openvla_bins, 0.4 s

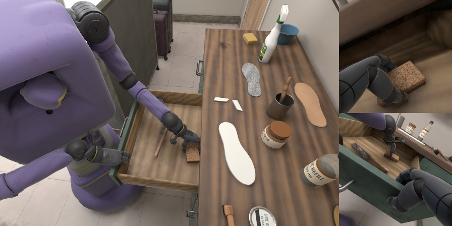R -215 196 787, 6 43 90, 99 8 -11, 22, tips 17 24 105, 26 61 107, 7 61 107. L 110 180 878, 4 81 59, -100 6 0, 56, tips 17 -5 106, 26 -77 106, 7 -77 106. Camera 834, -3 -60 -80

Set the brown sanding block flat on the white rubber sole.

128 128 128 128 128 128 21 128 128 128 128 128 128 128 128 128 97 107 93 126 128 124 126 128 128 128 128 128 128 128 128 128
